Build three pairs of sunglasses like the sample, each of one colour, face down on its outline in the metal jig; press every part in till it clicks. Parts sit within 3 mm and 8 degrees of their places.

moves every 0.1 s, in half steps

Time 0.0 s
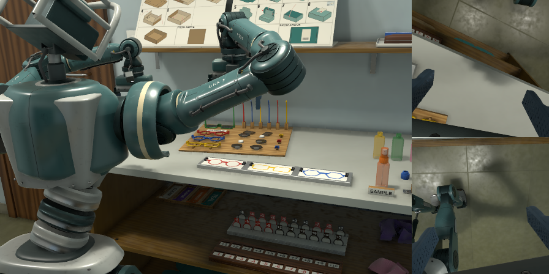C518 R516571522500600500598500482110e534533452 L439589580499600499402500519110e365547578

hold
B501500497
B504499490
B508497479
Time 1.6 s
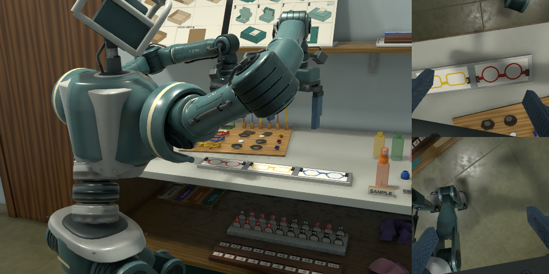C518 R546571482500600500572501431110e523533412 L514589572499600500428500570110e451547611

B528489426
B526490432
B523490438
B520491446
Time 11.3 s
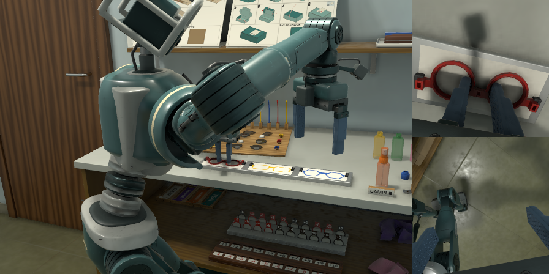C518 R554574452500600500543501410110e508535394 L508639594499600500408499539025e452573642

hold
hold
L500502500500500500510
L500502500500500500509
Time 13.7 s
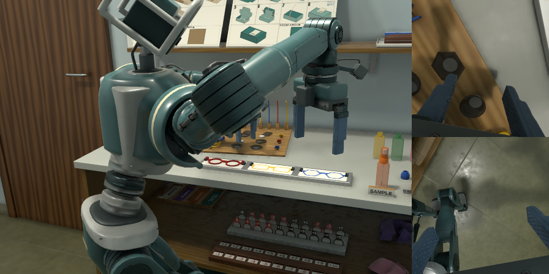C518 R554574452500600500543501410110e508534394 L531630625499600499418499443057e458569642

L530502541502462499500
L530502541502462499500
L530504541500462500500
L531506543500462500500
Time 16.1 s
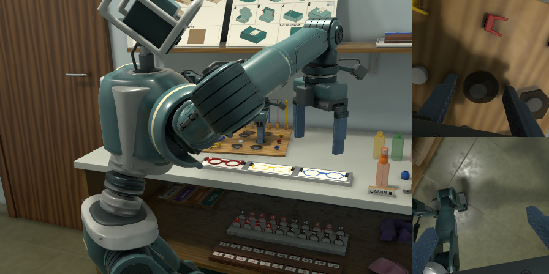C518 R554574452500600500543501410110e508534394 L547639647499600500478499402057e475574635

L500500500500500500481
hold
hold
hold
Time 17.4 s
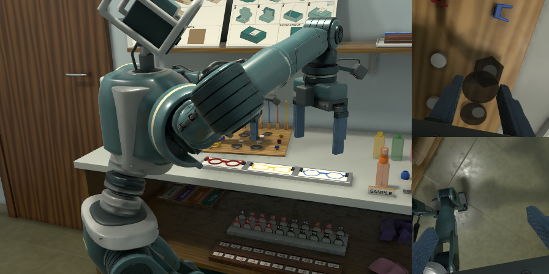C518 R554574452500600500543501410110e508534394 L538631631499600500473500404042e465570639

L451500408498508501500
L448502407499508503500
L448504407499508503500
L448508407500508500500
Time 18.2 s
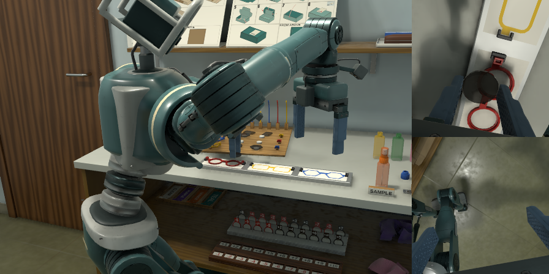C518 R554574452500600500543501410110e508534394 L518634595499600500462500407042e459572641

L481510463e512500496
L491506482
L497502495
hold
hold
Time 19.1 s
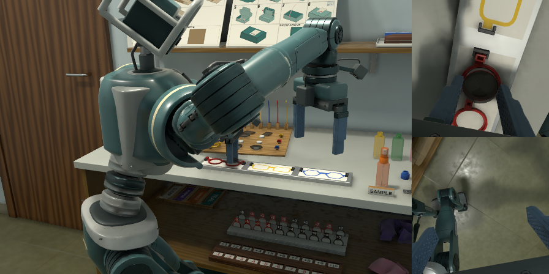C518 R554574452500600500543501410110e508535394 L516637591499600500462499408042e461573641

L500508500
L498506501
hold
L500502500501500502510
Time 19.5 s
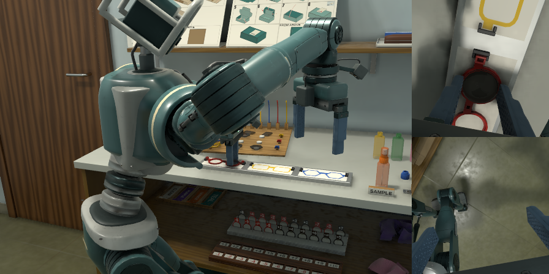C518 R554574452500600500543501410110e508535394 L516638591499600500462499408042e461574641

L500502500501500502506
hold
hold
L501498502
L500494500
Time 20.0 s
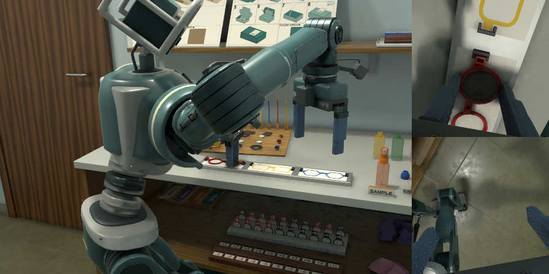C518 R554574452500600500543501410110e508535394 L516638591498600500461499408048e461574640

L500488500
L500492500499502498500
hold
hold
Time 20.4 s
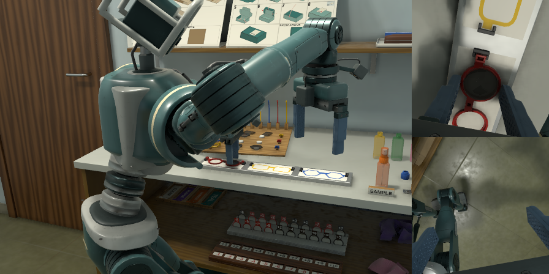C518 R554574452500600500543501410110e508535394 L516637591499600500461499408048e460573641

hold
L500500500500500500482
hold
hold
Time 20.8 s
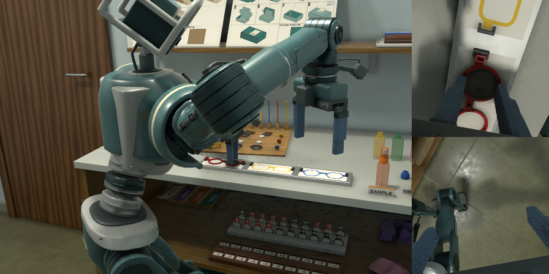C518 R554574452500600500543501410110e508535394 L516637591499600500461499408036e460573641

hold
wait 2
L500502500
L500508500
L500514500
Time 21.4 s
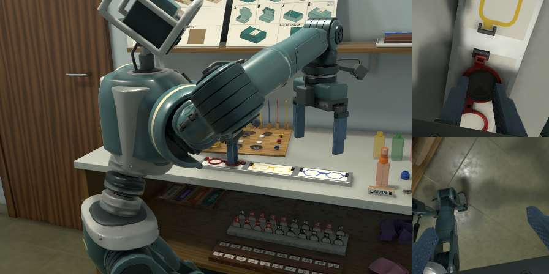C518 R554574452500600500543501410110e508535394 L516638591499600500461499408030e460574641

L500516500
L500518500
L500526500
L498530501
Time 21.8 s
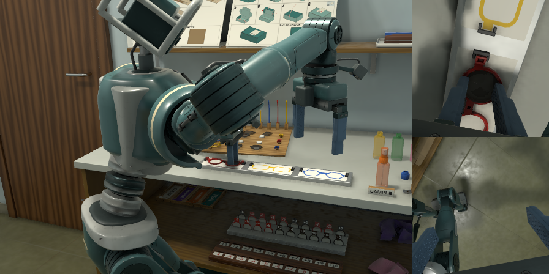C518 R553574452500600501543501410110e508534394 L516638591499600500461500408030e460574641

hold
hold
L500508500
L499488503
L502466513500498500500
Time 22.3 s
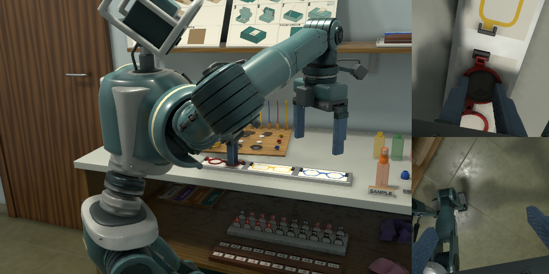C518 R554574452500600500543501410110e508535394 L516638591498600500461499408030e460574641

L504450529502496499500
L508464559500494500500
L512486584500494500500
L513494596500492500500
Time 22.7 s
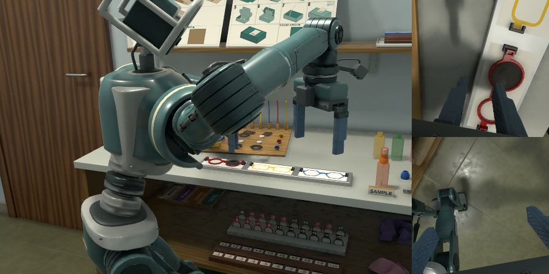C518 R554574452500600500543501410110e508535394 L518630603499600500464499407030e454571642

L512496597500492500527
L513500596500492500500e473488505
L513504595500492500500
L512510584502492499500
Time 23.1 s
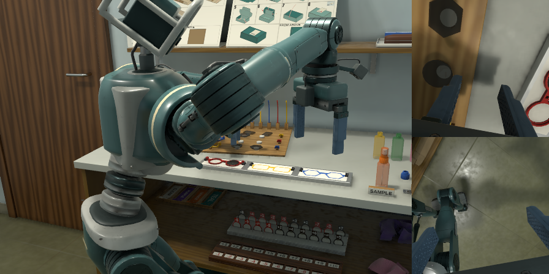C518 R554574452500600500543501410110e508535394 L521630624499600499470499405050e449569643

L511514573502494499500
L508512554
L505510536500498500500
L502506517
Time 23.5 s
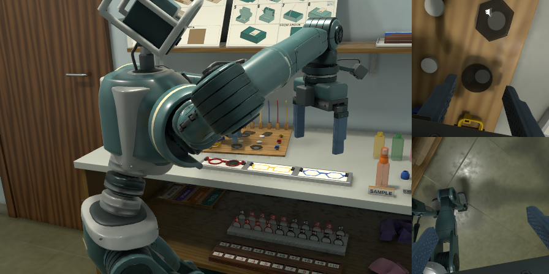C518 R554574452500600500543501410110e508535394 L522633636499600499473499404057e449570643

hold
L500500500
hold
L500502500
L500510500500506500500
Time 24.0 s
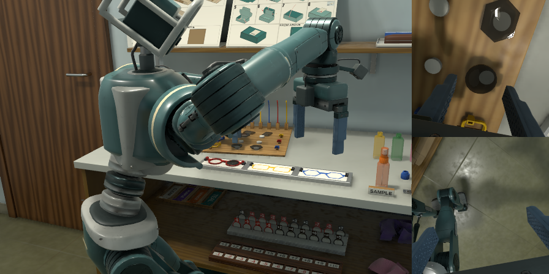C518 R554574452500600500543501410110e508535394 L523633637499600500473499404057e449570643

L499518498500512500500
L499522498500514500500
L499520498500510500500
L500516500
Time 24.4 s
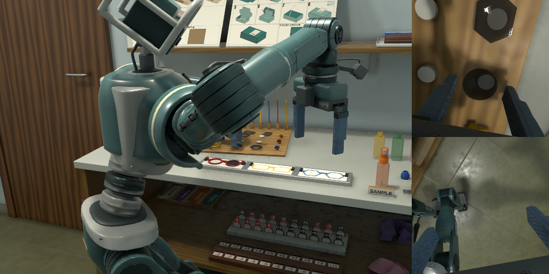C518 R554574452500600500543501410110e508535394 L522638636499600499465499406057e449571643

L500512500500502500500
L500508500
L501504502
hold
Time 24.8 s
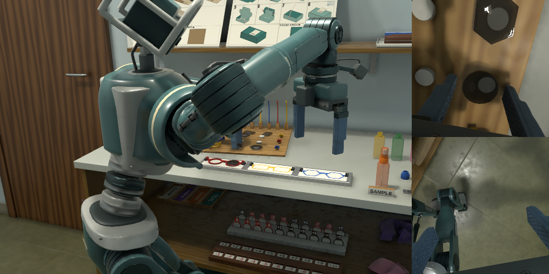C518 R554574452500600500543501410110e508535394 L522639637499600499464499407057e449572643

hold
L499500498500500500481
hold
hold
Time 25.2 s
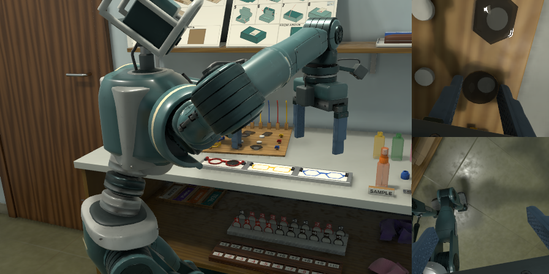C518 R554574452500600500543501410110e508535394 L522639636499600499464499407043e449572643

hold
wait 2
L500480500
L497460495
L485458472
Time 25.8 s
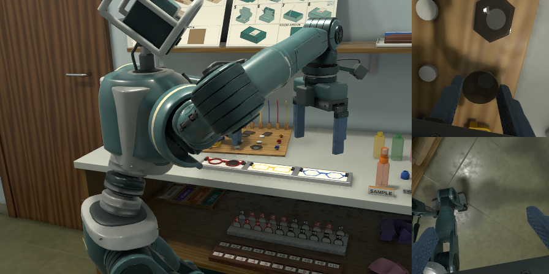C518 R554574452500600500543501410110e508535394 L522635636499600500464499407042e448571643

L470472446500502500500
L458484423
L452494410500502500500
L449502405
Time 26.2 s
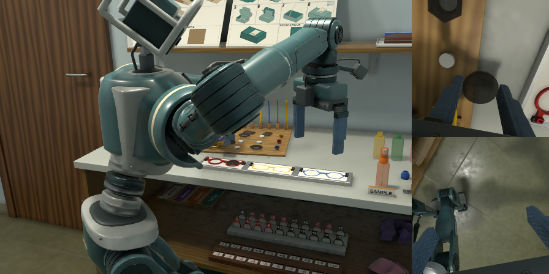C518 R554574452500600500543501410110e508535394 L514631621499600500463500407042e443570644

L449506405498502501500
L454512414498502501500e496502500
L459516424499502503500e505498502
L468516442e509504500
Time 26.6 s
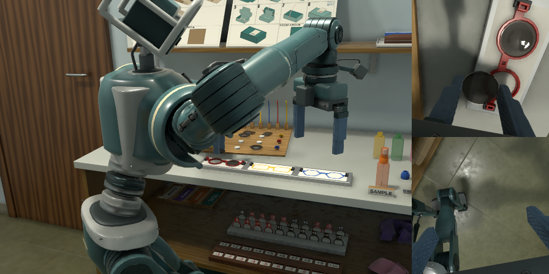C518 R554574452500600500543501410110e508535394 L504633603499600500462500408042e442570644

L480514461500502500500
L490508480
hold
L500500500498500501500
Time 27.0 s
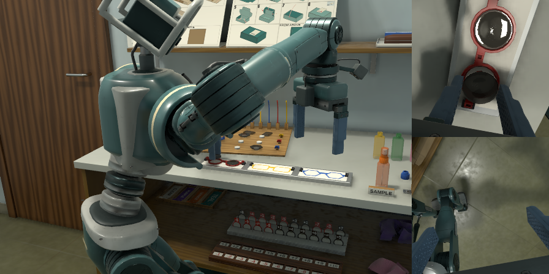C518 R554574452500600500543501410110e508535394 L501635597499600500461500408042e443571643

hold
hold
L500508500
L501514502
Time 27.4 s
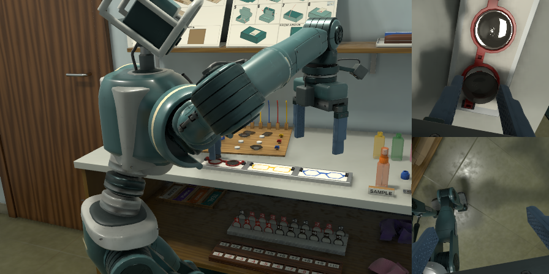C518 R554574452500600500543501410110e508535394 L501635597499600500461499408042e442571643

L501514502
L500512500
L499508498
L502506499
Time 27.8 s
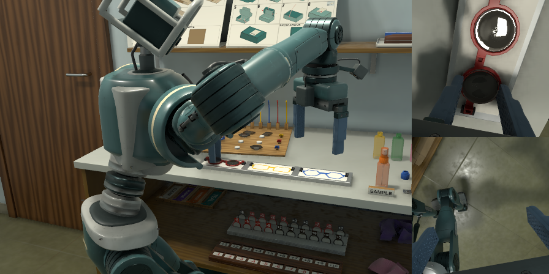C518 R554574452500600500543501410110e508535394 L501638598499600500461499408042e443572643

hold
L500502500500500500510
L500500500500500500506
hold
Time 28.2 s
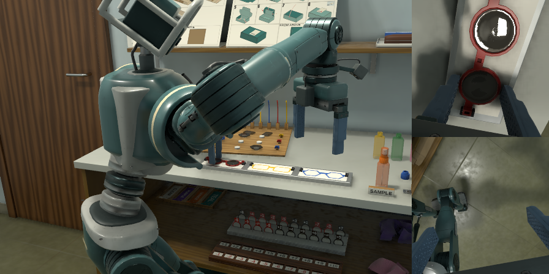C518 R554574452500600500543501410110e508535394 L501638597499600499461499408051e443572643

hold
hold
L500494500
L500488500
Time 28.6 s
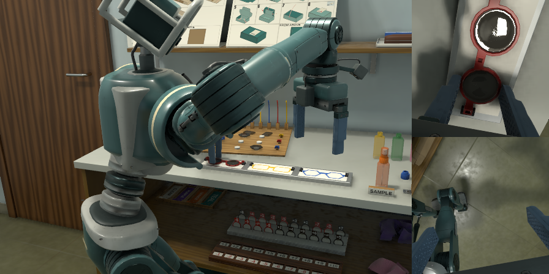C518 R554574452500600500543501410110e508535394 L501637597499600500461499408048e443572643

hold
L498498501
hold
L497500499500500500482
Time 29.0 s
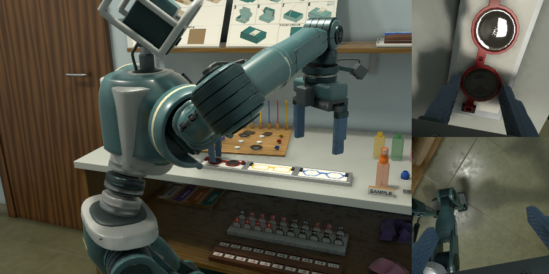C518 R554574452500600500543501410110e508535394 L501637598499600500461499408048e442572643

L499500498
hold
hold
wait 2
L500504500
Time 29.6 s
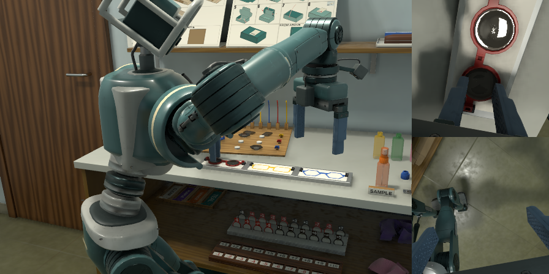C518 R554574452500600500543501410110e508535394 L501637597499600500461499408030e442572643

L500508500
L500512500
L501514502
L501518502
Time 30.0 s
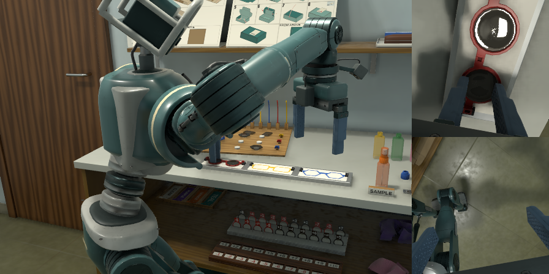C518 R554574452500600501543501410110e508535394 L501638597499600500461499408030e442572643

L501526502
L501530502
hold
hold
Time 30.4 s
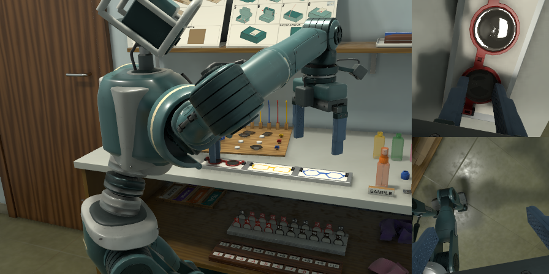C518 R553574451500600501543501410110e508535394 L501638597499600500461499408030e442573643

L501514502
L501500502500500500500
L501482502
L500464500
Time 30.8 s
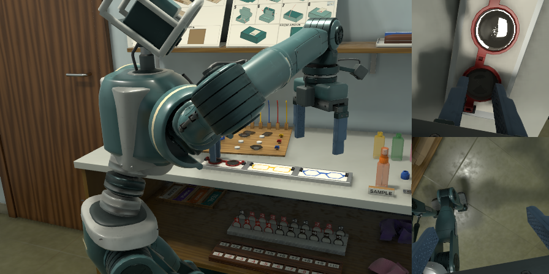C518 R554574452500600500543501410110e508535394 L501636598499600500461499408030e442572643

L499462498
L500474500
L501488502
hold
